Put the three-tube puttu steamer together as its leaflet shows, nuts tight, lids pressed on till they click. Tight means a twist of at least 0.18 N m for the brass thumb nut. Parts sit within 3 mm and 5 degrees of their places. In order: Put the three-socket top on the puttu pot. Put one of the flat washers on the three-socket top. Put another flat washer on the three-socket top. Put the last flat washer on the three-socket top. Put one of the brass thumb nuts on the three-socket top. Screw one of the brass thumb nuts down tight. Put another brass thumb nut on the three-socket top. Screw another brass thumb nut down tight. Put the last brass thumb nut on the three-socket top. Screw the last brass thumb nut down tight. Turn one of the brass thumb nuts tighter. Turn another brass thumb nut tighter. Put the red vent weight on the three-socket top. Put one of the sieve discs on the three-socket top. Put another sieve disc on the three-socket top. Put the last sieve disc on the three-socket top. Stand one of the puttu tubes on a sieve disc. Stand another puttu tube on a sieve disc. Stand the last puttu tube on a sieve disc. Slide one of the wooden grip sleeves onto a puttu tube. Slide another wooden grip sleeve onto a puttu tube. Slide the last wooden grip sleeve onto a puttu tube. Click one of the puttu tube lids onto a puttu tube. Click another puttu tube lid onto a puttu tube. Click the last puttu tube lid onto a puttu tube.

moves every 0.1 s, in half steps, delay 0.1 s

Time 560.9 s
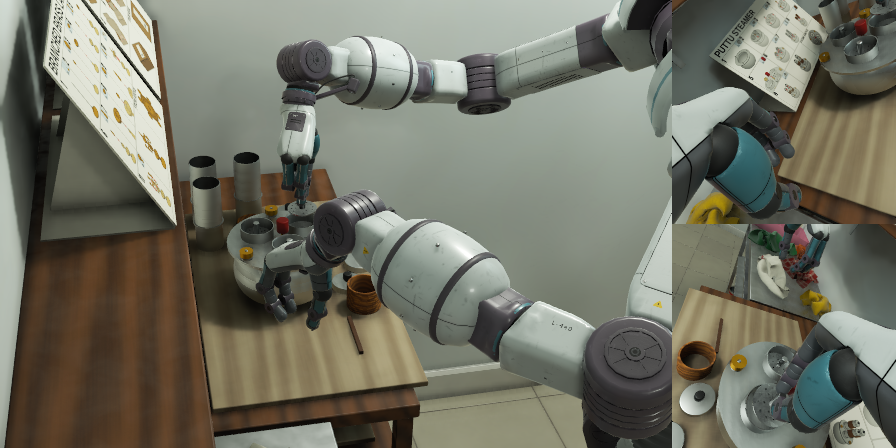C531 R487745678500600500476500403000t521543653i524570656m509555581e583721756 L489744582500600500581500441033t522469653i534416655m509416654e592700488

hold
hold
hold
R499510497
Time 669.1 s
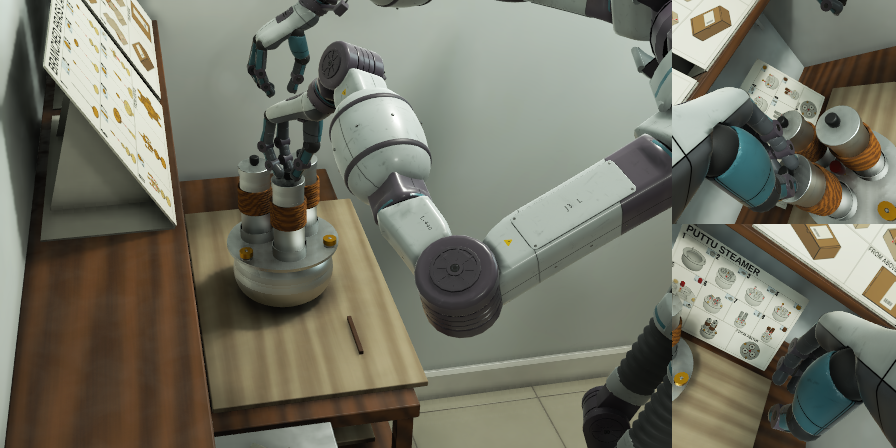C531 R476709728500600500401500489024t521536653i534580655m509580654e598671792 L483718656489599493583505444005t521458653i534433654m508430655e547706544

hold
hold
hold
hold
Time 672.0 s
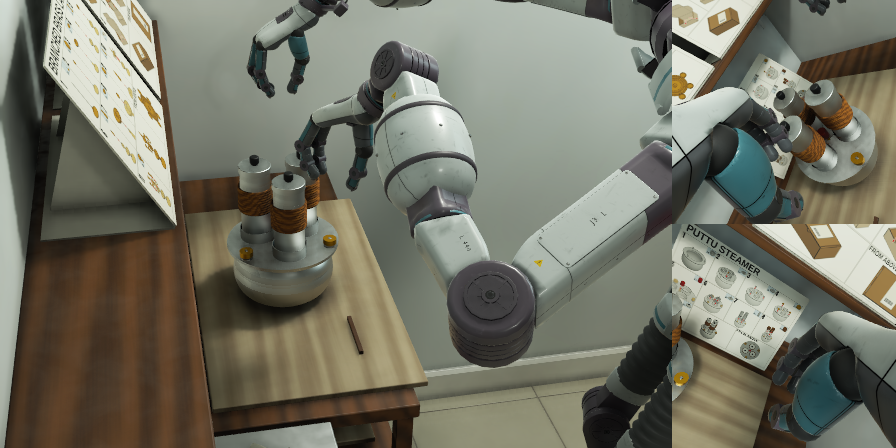C531 R476709728500600500401500489024t521536653i534580655m509580654e598671792 L505710639489599493583505444052t521478653i534405654m509406654e556703524

L534456454t500508500i500492500m500492500
L531460461
L521472472
L511486485
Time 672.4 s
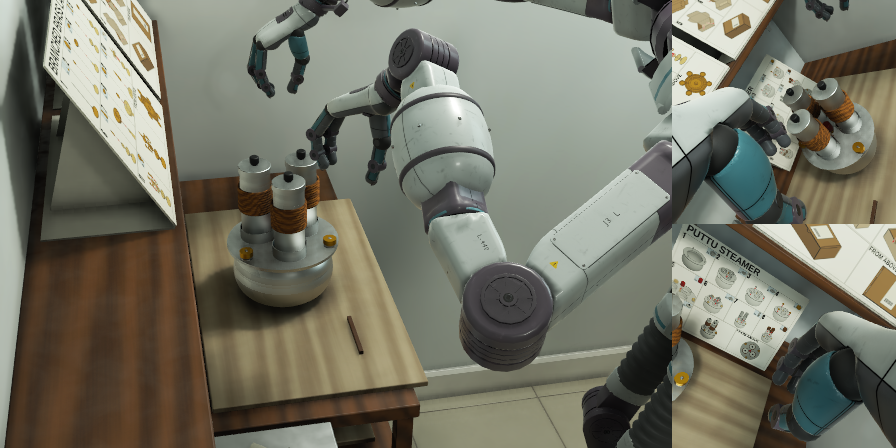C531 R476709728500600500401500489024t521536653i534580655m509580654e598671792 L511702630489599493583506444069t521487653i534397654m509397654e559699517

hold
hold
hold
hold
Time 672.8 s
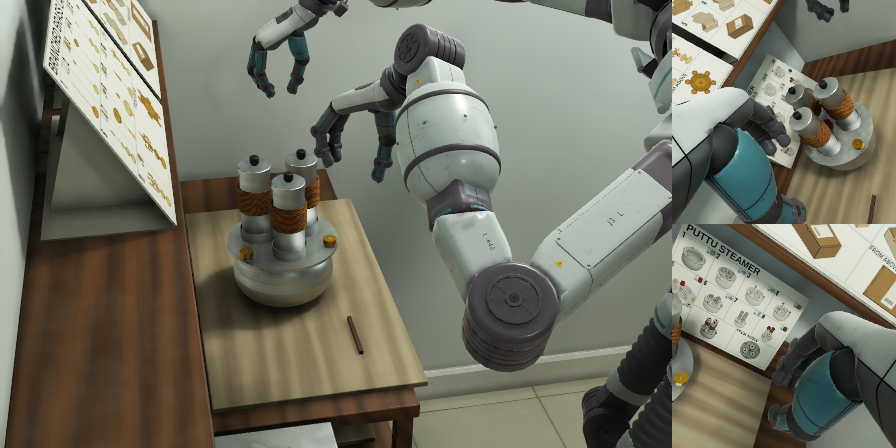C531 R476709728500600500401500489024t521536653i534580655m509580654e598671792 L512701629489599493583505444070t521487653i534397654m509397654e559698517

hold
hold
L500498500
hold
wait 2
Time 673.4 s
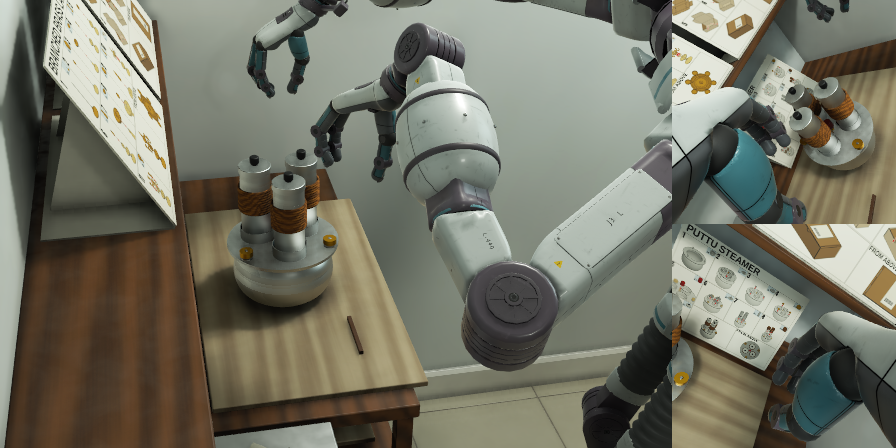C531 R476709728500600500401500489024t521536653i534580655m509580654e598671792 L512700629489599493583505444070t521487653i534397654m509397654e559698517

hold
hold
hold
hold
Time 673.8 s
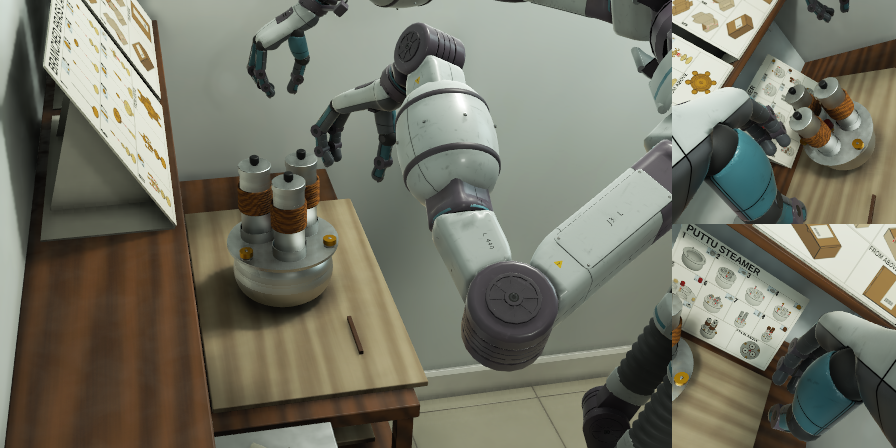C531 R476709728500600500401500489024t521536653i534580655m509580654e598671792 L512700629489599493583505444070t521487653i534397654m509397654e559698517

hold
hold
hold
hold
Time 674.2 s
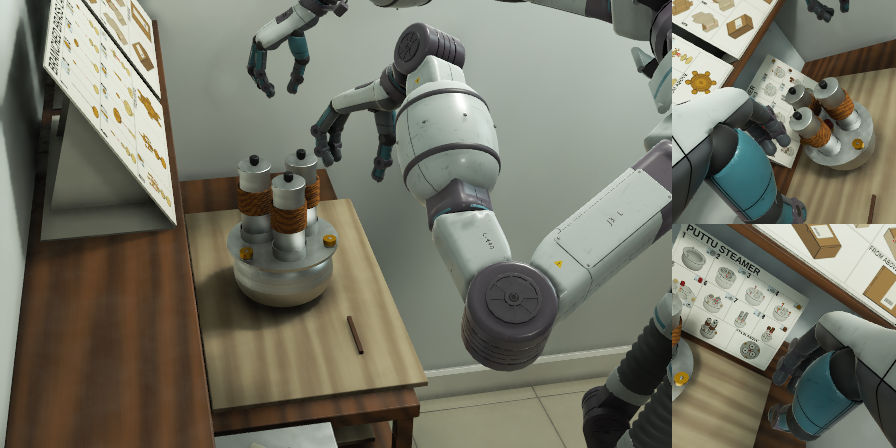C531 R476709728500600500401500489024t521536653i534580655m509580654e598671792 L512700629489599493583505444070t521487653i534397654m509397654e559698517

done
